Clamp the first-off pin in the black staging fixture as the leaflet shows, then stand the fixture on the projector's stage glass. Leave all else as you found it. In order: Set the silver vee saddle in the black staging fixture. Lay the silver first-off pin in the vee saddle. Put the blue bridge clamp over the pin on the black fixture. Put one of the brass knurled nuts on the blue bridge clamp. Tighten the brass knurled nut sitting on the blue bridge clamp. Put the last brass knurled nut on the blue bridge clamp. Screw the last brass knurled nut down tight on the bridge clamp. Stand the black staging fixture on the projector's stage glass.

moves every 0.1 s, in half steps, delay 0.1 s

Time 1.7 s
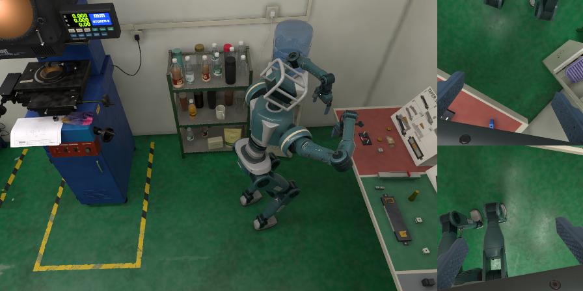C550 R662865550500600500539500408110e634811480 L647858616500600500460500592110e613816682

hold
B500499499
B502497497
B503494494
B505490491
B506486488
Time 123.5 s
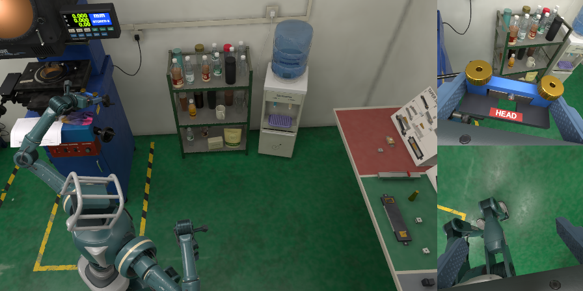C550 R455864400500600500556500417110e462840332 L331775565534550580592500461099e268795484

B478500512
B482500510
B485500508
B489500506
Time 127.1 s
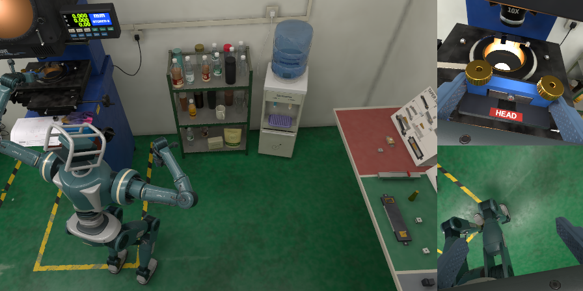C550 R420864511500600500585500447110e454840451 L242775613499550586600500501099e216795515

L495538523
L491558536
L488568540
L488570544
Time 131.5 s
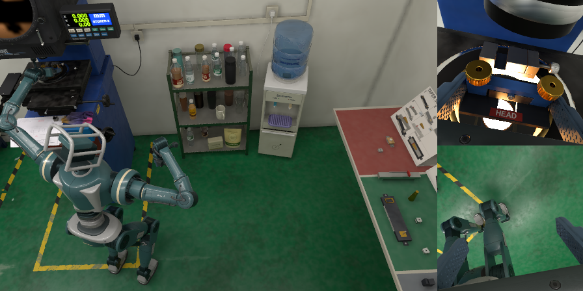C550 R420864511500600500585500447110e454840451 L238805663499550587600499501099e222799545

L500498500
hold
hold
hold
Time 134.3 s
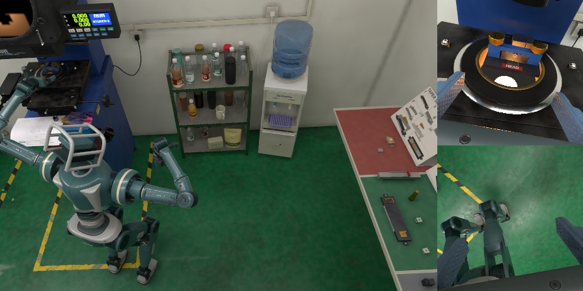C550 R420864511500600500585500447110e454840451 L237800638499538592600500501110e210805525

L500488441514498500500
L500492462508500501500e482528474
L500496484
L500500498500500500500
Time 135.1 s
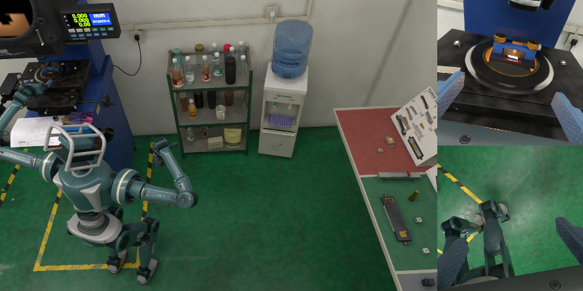C550 R420864511500600500585500447110e454840451 L238797627499530595600501501110e204812516

hold
hold
hold
hold
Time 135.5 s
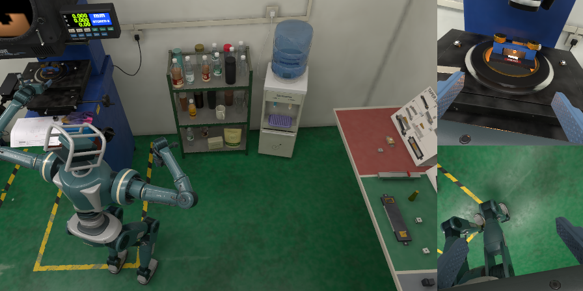C550 R420864511500600500585500447110e454840451 L238797627499530595600501501110e204812516

done
